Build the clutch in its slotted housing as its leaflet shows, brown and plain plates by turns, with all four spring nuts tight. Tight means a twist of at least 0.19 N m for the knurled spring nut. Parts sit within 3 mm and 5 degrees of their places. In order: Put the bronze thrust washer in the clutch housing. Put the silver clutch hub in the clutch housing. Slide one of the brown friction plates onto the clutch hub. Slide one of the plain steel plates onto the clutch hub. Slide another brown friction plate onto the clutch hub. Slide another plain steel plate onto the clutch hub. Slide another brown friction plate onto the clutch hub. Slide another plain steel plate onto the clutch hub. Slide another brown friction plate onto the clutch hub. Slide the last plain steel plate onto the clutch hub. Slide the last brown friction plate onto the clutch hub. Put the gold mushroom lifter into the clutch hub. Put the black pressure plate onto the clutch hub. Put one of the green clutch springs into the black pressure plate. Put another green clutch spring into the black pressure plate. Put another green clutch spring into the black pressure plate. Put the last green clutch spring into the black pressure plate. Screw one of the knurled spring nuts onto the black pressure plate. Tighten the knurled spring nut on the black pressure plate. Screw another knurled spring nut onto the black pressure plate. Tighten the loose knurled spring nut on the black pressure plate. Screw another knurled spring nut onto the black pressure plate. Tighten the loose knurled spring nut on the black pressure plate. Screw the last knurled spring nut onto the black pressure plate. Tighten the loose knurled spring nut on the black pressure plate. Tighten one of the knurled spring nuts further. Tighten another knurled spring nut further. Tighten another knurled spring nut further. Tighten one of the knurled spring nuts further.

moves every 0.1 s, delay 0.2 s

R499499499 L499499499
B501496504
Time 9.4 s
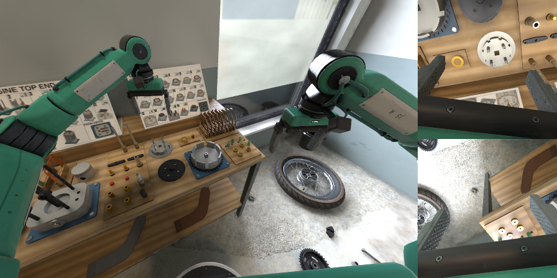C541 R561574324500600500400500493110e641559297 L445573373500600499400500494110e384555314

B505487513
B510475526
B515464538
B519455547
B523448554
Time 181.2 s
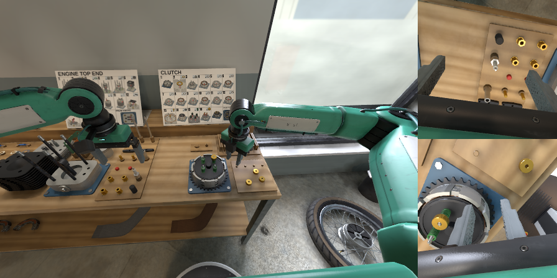C541 R527608340500600500585500448035e619553318 L431588324500600500400500495109e351538276

R529506484500447500500
R525512486499448499500
R517519491500448499500e514509488
R510524495500447500500e508509493
R504526497500447500500e503511497
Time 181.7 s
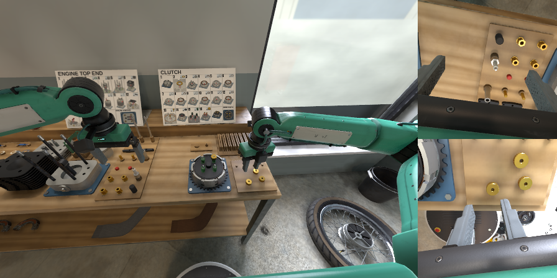C541 R541614333500600500590500543035e631557308 L431588324500600500400500495109e351538276

R501525499500449500500e500512500
R500519499500456500500e499508501
R500513499500466500500
R501506499500481500500
hold
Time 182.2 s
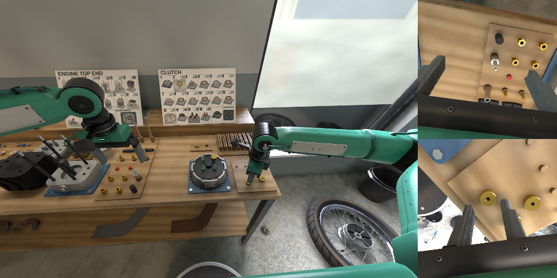C541 R542626332500600500522500597035e632562308 L431588324500600500400500495109e351538276

R500499499500499500500
hold
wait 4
R499499499
hold
hold
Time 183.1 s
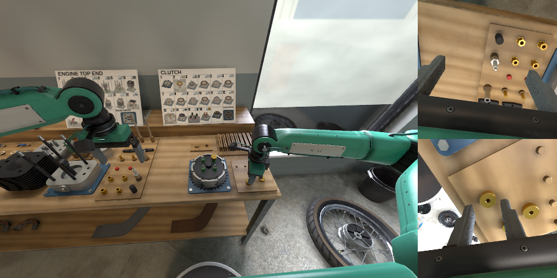C541 R542626332500600500520500598035e632562308 L431588324500600500400500495109e351538276

hold
R501505499
R501511500
R501516500
R501517499
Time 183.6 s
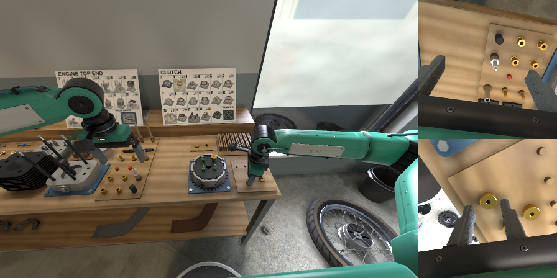C541 R542629332500600500520500598035e632563308 L431588324500600500400500495109e351538276

R500513499
R500506499
R500502499
hold
hold
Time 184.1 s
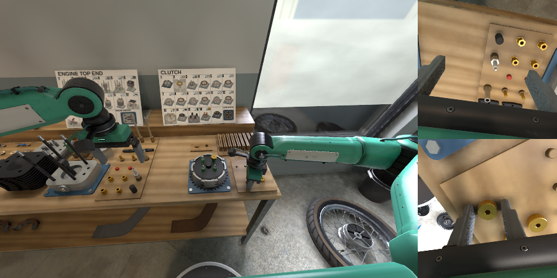C541 R542634332500600500520500598035e632566308 L431588324500600500400500495109e351538276

R500499499500500500474
hold
hold
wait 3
R500491499
R500482499501498500500
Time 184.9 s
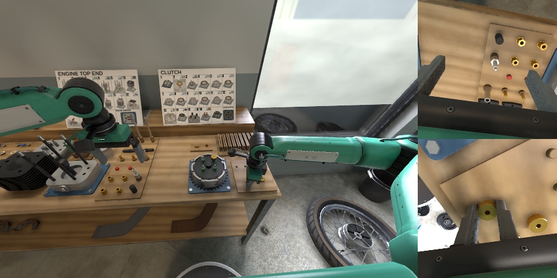C541 R542634332500600500520500598024e631566308 L431588324500600500400500495109e351538276

R500470499501486500500
R499462499500472500500e499479502
R495460500499459500500
R488462501499450500500
R477470502500446500500
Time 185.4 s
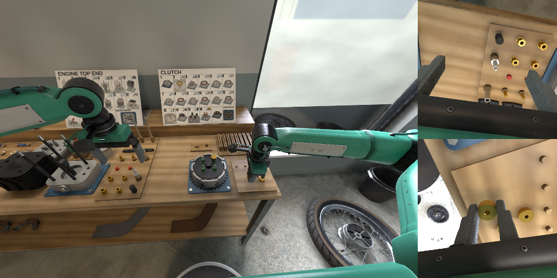C541 R542620332500600500491500600024e631558308 L431587324500600500400500495109e351537276

R468479503500445500500e471491524
R462489504500445500500e467493526
R460495505500445500500e463497526
R460499504500445500500e463500524
R460499504500445500500
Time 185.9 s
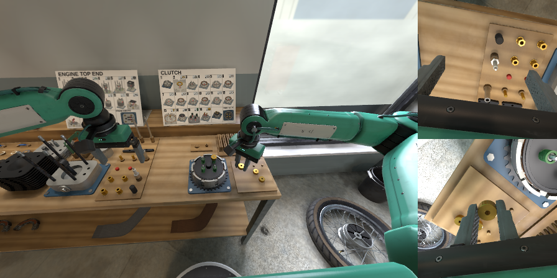C541 R526609334500600500410500544024e616553320 L431588324500600500400500495109e351538276

R460499504501445501500
R460499504501445501500
R461499504500445500500
R463500504500446500500
R473502502500454501500
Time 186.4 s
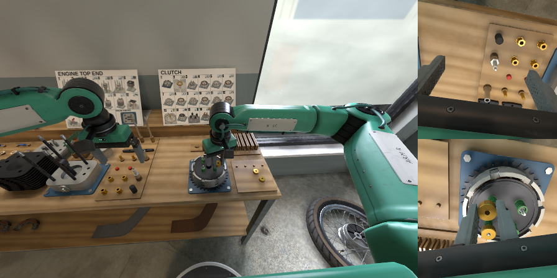C541 R504609337500600500417500444024e595555331 L431588324500600500400500495109e351538276

R485503501501465501500e486501504
R495502500501481500500
R499500499500494500500
hold
hold
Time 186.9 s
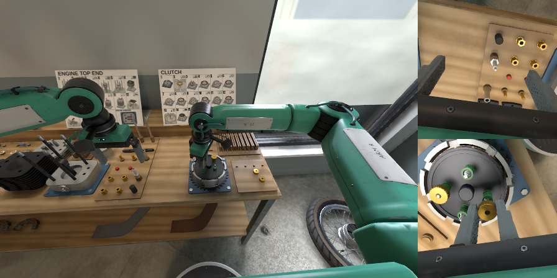C541 R494610338500600500467500406024e587555333 L431588324500600500400500495109e351537276

hold
hold
R502499499
hold
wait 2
R502500499500495500500
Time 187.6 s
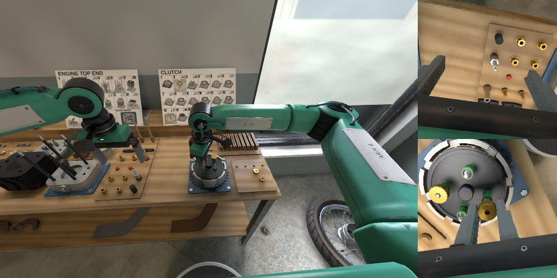C541 R494610338500600500467500406024e587555333 L431588324500600500400500495109e351538276

R502501499500491500500
R502506499500491500500
R502510499500493500500
R501509499500496500500
R501506499
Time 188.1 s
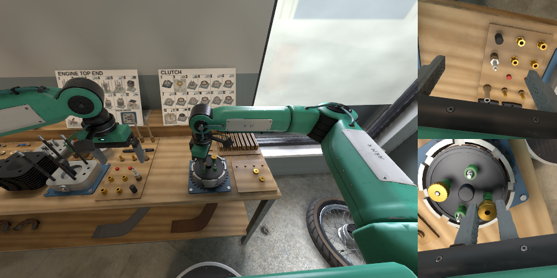C541 R494612338500600499479499402024e588557333 L431588324500600500400500495109e352538276

R501503499
hold
hold
hold
R502499499500523500500
R502499499500546500500
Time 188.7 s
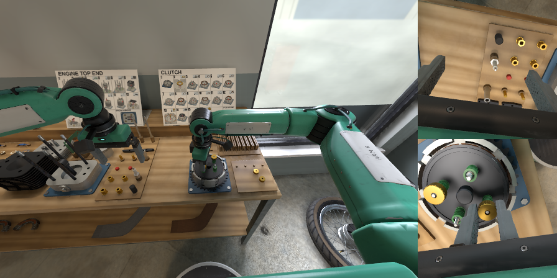C541 R494614338500600500480500402024e587558333 L431588324500600500400500495109e352538276

R502499499500554500500
R502499499500556500500
R502499499500556500500
R502499499500556500500e499499500
R502499499500556500500
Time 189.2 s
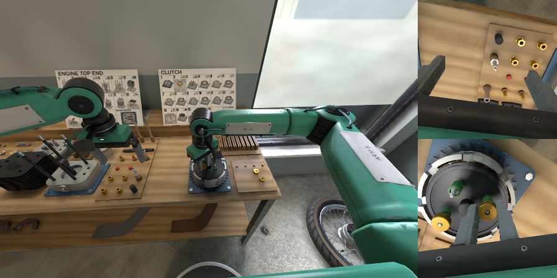C541 R494614338500600500413500451024e588559333 L431588324500600500400500495109e352538276

R502500499500555499500
R502499499500555499500
R502499499501556499500
R502499499501556499500e499498501
R502499499500556500500
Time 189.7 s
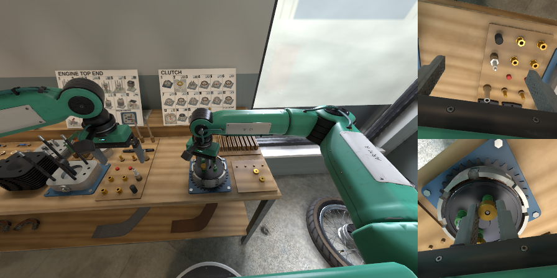C541 R494615338500600500414500551024e588559333 L431588324500600500400500495109e352538276

R503499499500556500500
R503499499500555500500
R503499499500555499500e499497500 Le501502501
R502499499500556499500
R502500499500556499500
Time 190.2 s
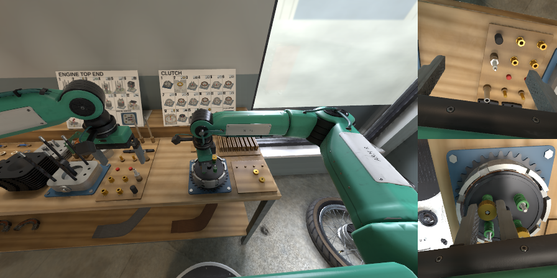C541 R494615338499600500501500600024e588559333 L431589324500600500400500495109e352538276

R502499499500556499500
R502499499500556500500
R502499499500556500500
R502499499500555499500
R502499499500555499500e500496500
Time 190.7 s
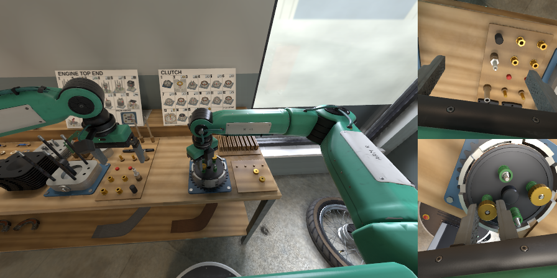C541 R494615338499600500587501549024e588558333 L431588324500600500400500495109e352537276

R502499499500556499500
R502499499500556499500
R502499499500556499500
R502499498500555499500
R502499499500555499500
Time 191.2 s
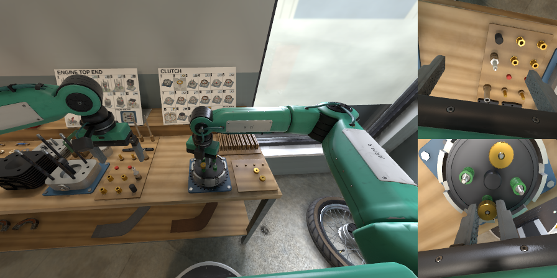C541 R494613338500600500586500449024e588556333 L431586324500600500400500495109e352537276

R502499499500551499500
R502499499500532499500
hold
R502499499500502500500
hold
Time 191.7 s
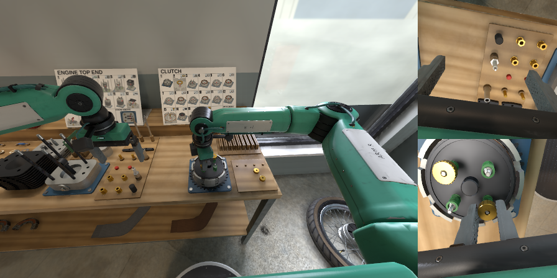C541 R494613338500600500522500403024e588556333 L431587324500600500400500495109e352537276

hold
R502499499500499500515
R502499499500499500506
hold
hold
